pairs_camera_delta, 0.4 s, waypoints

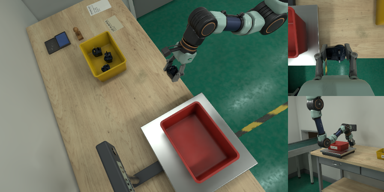R 111 -92 778, -32 61 72, -49 -76 43, 50. Base. Camera 1707, -13 -42 -90

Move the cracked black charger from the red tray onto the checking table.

position x=-45 y=-102 z=+100 rotation rx=+3.3 ry=+4.0 rz=-2.0 grip=-6 | base forward=+0 left=+0 turn_left=+0.0
